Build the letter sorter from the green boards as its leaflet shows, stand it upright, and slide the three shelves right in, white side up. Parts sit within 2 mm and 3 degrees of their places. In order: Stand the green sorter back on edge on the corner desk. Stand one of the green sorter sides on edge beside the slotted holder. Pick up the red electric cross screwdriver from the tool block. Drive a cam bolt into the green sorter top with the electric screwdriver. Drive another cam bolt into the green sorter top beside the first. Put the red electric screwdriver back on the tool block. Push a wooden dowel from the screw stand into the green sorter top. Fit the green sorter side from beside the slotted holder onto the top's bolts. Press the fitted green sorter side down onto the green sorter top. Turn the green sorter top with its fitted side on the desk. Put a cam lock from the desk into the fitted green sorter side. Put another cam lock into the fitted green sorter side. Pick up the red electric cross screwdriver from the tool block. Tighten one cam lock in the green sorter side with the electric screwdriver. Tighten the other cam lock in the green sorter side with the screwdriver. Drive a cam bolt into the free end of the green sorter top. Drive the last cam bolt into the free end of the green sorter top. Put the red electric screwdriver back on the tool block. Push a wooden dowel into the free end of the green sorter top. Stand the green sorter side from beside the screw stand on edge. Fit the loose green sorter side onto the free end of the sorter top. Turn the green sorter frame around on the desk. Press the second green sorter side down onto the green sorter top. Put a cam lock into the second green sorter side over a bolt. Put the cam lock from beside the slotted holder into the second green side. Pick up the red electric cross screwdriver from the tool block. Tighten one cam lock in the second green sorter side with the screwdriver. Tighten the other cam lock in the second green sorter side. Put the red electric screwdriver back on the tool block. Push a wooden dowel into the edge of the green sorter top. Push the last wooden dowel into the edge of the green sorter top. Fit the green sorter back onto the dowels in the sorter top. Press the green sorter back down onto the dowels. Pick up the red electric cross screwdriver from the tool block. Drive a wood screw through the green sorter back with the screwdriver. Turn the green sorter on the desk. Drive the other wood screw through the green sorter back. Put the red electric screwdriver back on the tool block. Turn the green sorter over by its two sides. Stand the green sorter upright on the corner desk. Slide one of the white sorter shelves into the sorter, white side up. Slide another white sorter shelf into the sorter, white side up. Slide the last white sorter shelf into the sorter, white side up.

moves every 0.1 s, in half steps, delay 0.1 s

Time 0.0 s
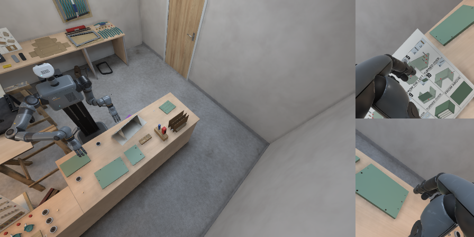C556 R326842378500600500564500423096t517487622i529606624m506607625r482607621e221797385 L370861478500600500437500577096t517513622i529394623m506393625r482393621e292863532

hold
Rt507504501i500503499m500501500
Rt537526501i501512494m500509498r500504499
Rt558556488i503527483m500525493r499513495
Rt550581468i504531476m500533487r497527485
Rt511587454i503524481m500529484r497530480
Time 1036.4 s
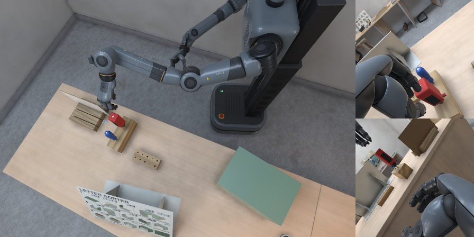C570 R473755420524513404404516478036t517521624i526573625m506573624r485573621e561735520 L398703349501600502534498594020t517471624i525435624m506435624r486435621e491686363

B563499490
B559500491
B555500492
B549500491
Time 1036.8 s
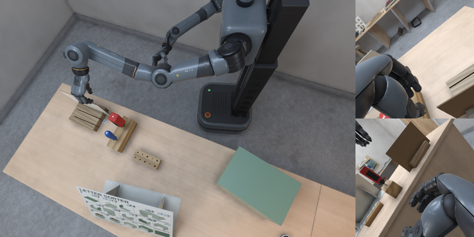C570 R442755426521513403403516481036t517521624i526573625m506573624r485573621e531735524 L365703358502600501537498593020t517471624i525435624m506435625r486435621e456686370

B542500491
R504498500 B535500494
B526500495
B518500497
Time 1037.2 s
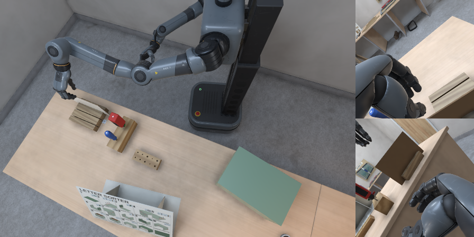C570 R425755431519513403403516483036t517521624i526573625m506573624r485573621e517735527 L346703365502600501539498592020t517471624i525435624m506435624r486435621e439686374

B509500499
hold
hold
L499506506
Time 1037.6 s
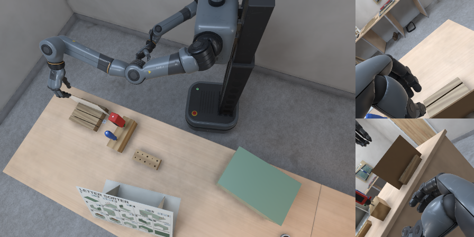C570 R421755432518513403403516484036t517521624i526573625m506573624r485573621e515735527 L343703366502600501539498592020t517471624i525435624m506435624r486435621e436686374

L490522510
L491540508
L498550503
L500544500
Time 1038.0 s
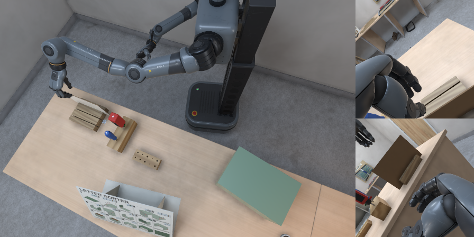C570 R422755432518513403403516484036t517521624i526573625m506573624r485573621e515735527 L342709367502600501539498592020t517471624i525435624m506435624r486435621e437688376

L501530498
L503516499
hold
hold
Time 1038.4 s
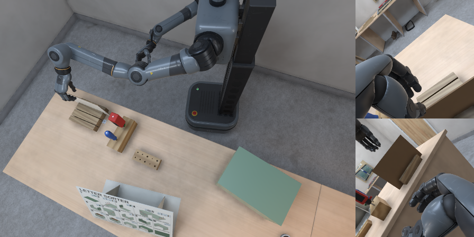C570 R422755432518513403403516484036t517521624i526573625m506573624r485573621e515735527 L342715367502600501539498592020t517471624i525435624m506435624r486435621e438691375

hold
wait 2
L497500501
hold
hold
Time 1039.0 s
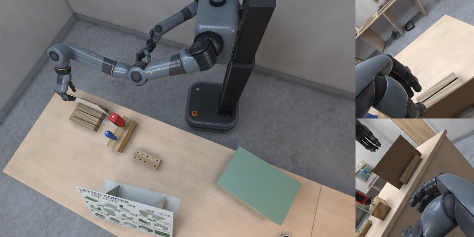C570 R422755432518513403403516484036t517521624i526573625m506573624r485573621e515735527 L341715367501600501539498592020t517471624i525435624m506435624r486435621e437691375

hold
L503514499
L503532499
L503548499
L504556497
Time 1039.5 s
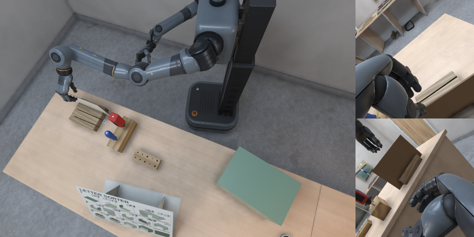C570 R422755432518513403403516484036t517521624i526573625m506573624r485573621e515735527 L342718367501600501539498592020t517471624i525435624m506435624r486435621e438692375

L503558499
L502556501
L502558501
L502556501
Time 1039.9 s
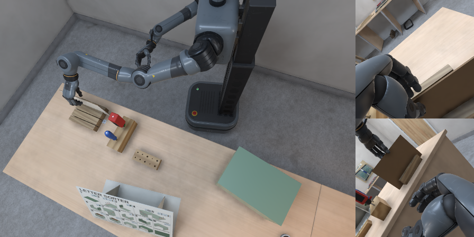C570 R422755432518513403403516484036t517521624i526573625m506573624r485573621e515735527 L342731367502600501539498592020t517471624i525435624m506435624r486435621e440698375

L500546500
L500532500
L502518501
hold
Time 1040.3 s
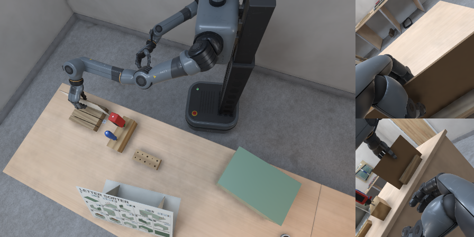C570 R422755432518513403403516484036t517521624i526573625m506573624r485573621e515735527 L342741367502600501539498592020t517471624i525435624m506435624r486435621e441701376

hold
hold
Lt500493500i500504500m500505500r500505500
hold
Lt500493499i500504500m500505500r500505500
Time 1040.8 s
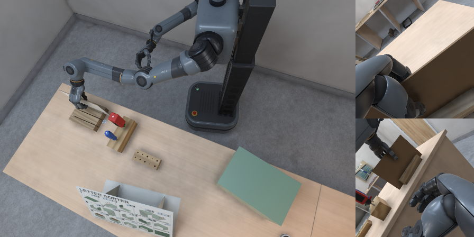C570 R422755432518513403403516484036t517521624i526573625m506573624r485573621e515735527 L342742367501600501539498592012t517467624i525438625m506439625r486439621e442701376

Lt500494499i500505500m500505500r500505500
Lt500495500m500505500r500505500
Li500505500m500505500r500505500
Lt500502500i500505500m500505500r500505500
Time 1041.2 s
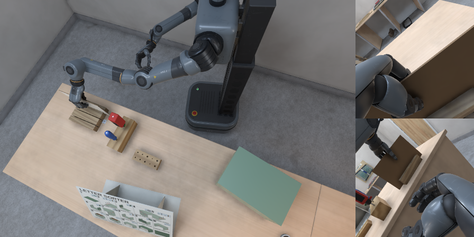C570 R422755432518513403403516484036t517521624i526573625m506573624r485573621e515735527 L342742367501600501539498592002t517462624i524443625m506444625r487444621e442701376

Li500505500m500501500r500504500
Lt501490497i500504499m500503499r500502499
Lt504470488i499513494m500507496r500505498
Lt507456475i498521487m500512493r501507497
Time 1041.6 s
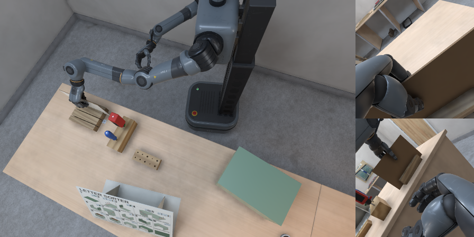C570 R422755432518513403403516484036t517521624i526573625m506573624r485573621e515735527 L342742367501600501539498592000t517462624i524447625m506446625r487446621e442701376

Lt508454470i498525484m500515491r501509496
Li498525485
L500498500
Lt509456471
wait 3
L500492500501500503500
L500482500
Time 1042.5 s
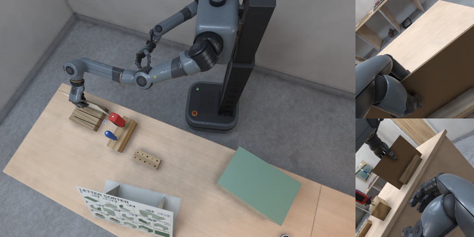C570 R422755432518513403403516484036t517521624i526573625m506573624r485573621e515735527 L342742367501600501540498592000t516459623i524447624m506446624r487446621e442702376

L499470497499500502500
L498460499
L500462500
L501470498
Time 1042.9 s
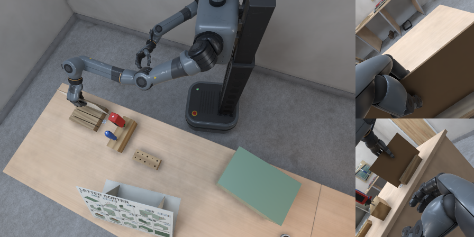C570 R422755432518513403403516484036t517521624i526573625m506573624r485573621e515735527 L342735367500600501540499591000t516459623i524447624m506446624r487447621e441700375

L501478498
hold
hold
hold
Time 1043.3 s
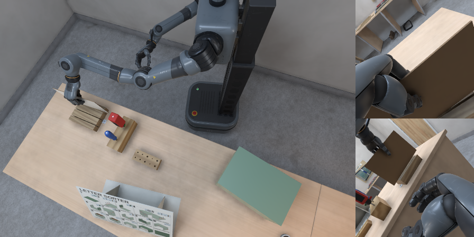C570 R422755432518513403403516484036t517521624i526573625m506573624r485573621e515735527 L342732367500600501540499592000t516459623i524446624m506447624r487448621e441699375

hold
L496484486501502503500
L491468467503506506500
L487452445507508513500
L485438429509512517500e508496440
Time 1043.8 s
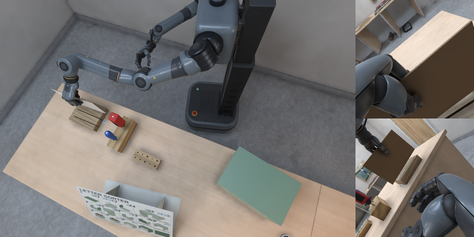C570 R422755432518513403403516484036t517521624i526573625m506573624r485573621e515735527 L340727362497600503543499590000t516459623i524446624m506447624r487448621e441699370

L486422423508516518500t510456471i498526485
L491412422505518519500
L500406427503520520500
L508402433500524521500
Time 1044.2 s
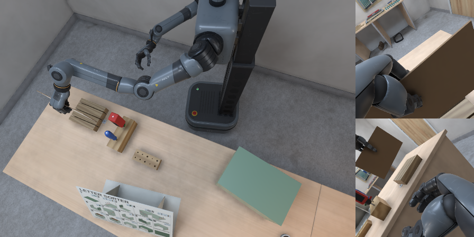C570 R422755432518513403403516484036t517521624i526573625m506573624r485573621e515734527 L338710346484598509554501584000t517459623i524446624m506447624r487448621e444697356

L518396444497528521500
L530396455494530519500
L545396468489534515500e529496445
L559402485486540513500e529498448
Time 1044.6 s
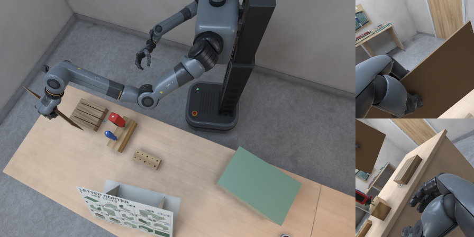C570 R422755432518513403403516484036t517521624i526573625m506573624r485573621e515735527 L342687334471595510570513570000t517459623i524446624m506447624r487449620e449696344

L576416504483544506500e534504452
L589434521479546500500
L600460534479544493500
L603488542478540485500
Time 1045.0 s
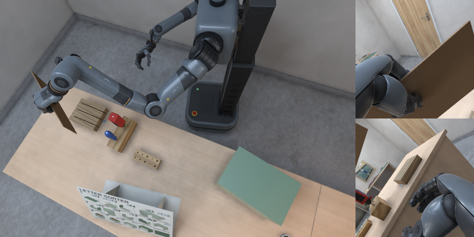C570 R422755432518513403403516484036t517521624i526573625m506573624r485573621e515735527 L360670336470595506588525541000t517459623i524446624m506447624r487449620e457698335

L595510540483534481500
L583522535488526480500
L561522525493516484500e526506478
L541516516495510488500e527494472
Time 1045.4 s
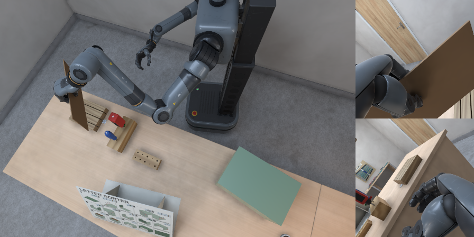C570 R422755432518513403403516484036t517521624i526573625m506573624r485573621e515735527 L380673344482598499597518516000t517459623i524446624m506447624r487449620e464702330

L521508507e514492483
L505504503500502496500
L499502502
hold
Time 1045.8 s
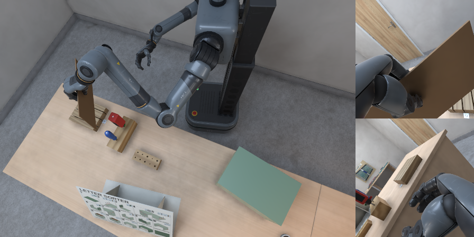C570 R422755432518513403403516484036t517521624i526573625m506573624r485573621e515735527 L384674346486599498598514513000t517459623i524446624m506447624r487449620e466701328

hold
B495500502
B486500505
B475500510
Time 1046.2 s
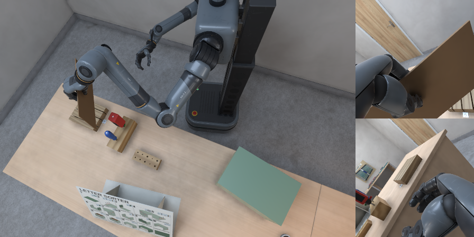C570 R422755432518513403403516484036t517521624i526573625m506573624r485573621e516734527 L384675346487599498598513513000t517459623i524446624m506447624r487449620e466701328

B465500515
B457499519
B449499521
B443499522
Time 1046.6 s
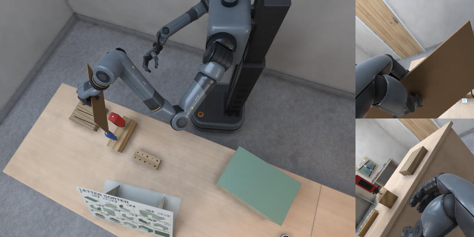C570 R436755425522513403403516480036t517521624i526573625m506573624r485573621e526734524 L402675338487599497598513517000t517459623i524446624m506447624r487449620e484701324

R503498499 L504498500 B438499523
B435498526
B433498526
B433498524
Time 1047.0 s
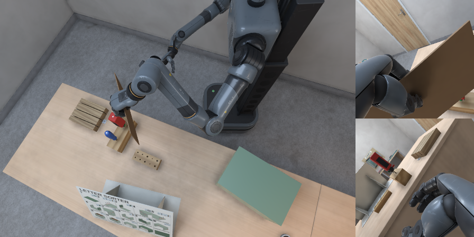C570 R468755414530513406405516472036t517521624i526573625m506573624r485573621e551735520 L441675324487599496596514525000t517459623i524446624m506447624r487449620e529701316

B435499523
B439499523
B445499522
B450499520
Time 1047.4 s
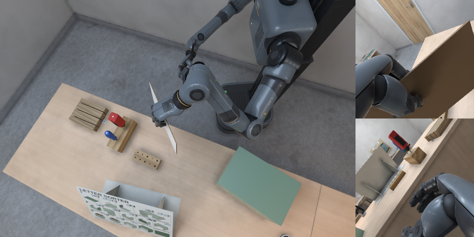C570 R497754407537513408408516465036t517521624i526573625m506573624r485573621e572735518 L477674315487599495594514532000t517459623i524446624m506447624r487449620e564701314

B458499516
L496500503 B467499512
R496502503 B477500508
B488500503
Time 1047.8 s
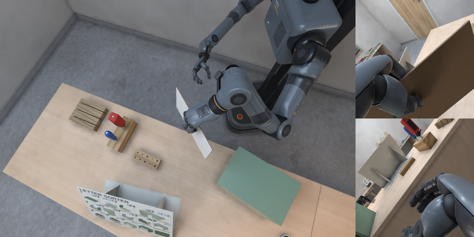C570 R514754403541513410409516461036t517521624i526573625m506573624r485573621e581735518 L499674310487599495592514536000t517459623i524446624m506447624r487449620e581701313

B496500502
L494502499 B500500509
B501500521
L504498497 B501500534
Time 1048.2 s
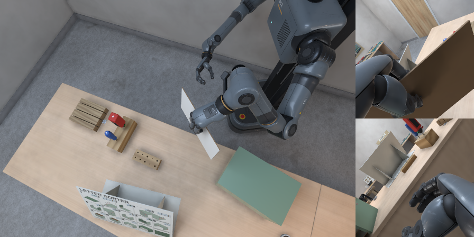C570 R517755402542513410410516460036t517521624i526573625m506573624r485573621e584735518 L502675309488599495592514537000t517459623i524446624m506447624r487449620e586701313

R504498497 L506498497 B500500545
B500500554
R502500497 L503498499 B500500561
L501498498 B500500567
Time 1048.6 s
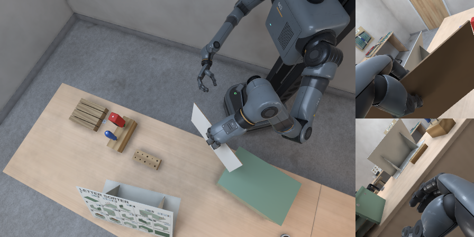C570 R523755385555513418417516447036t517521624i526573625m506573624r485573621e569735508 L522675291488599493585514551000t517459623i524446624m506447624r487449620e607701307

B500500572
L503498499 B500500576
B500500578
B500500579
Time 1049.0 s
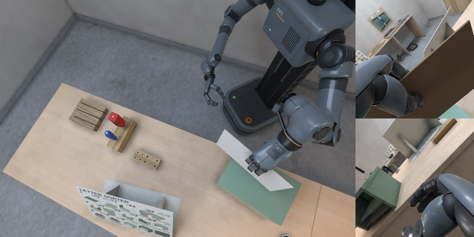C570 R533755366570513430429516432036t517521624i526573625m506573624r485573621e557735497 L551675273490599491574514566000t517459623i524446624m506447624r487449620e628701305

B500500576
B500500573
B500500568
B500500562
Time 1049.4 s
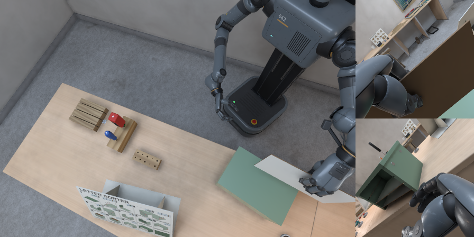C570 R551755345584513448446516417036t517521624i526573625m506573624r485573621e543735479 L589675260492599489557514581000t517459623i524446624m506447624r487449620e657701308

B500500553
B500500543
L496498503 B500500533
R496498503 B500500523
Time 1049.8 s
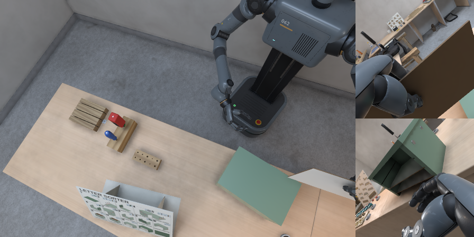C570 R567755334592513463461516409036t517521624i526573625m506573624r485573621e536735464 L619675256494599488542514590000t517459623i524446624m506447624r487449620e677701315

B500500511
L496500503
hold
L497498501
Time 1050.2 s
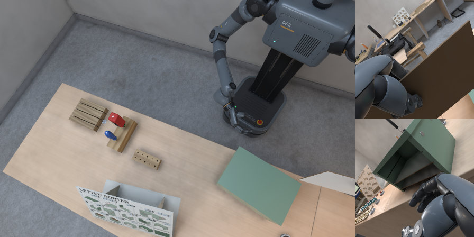C570 R571754331593513467465516408036t517521624i526573625m506573624r485573621e535734460 L626675256495599487538514591000t517459623i524446624m506447624r487449620e682701317

hold
hold
R500498500499500502500 L499498497499498502500
R498496499496498507500 L498492483494490503500
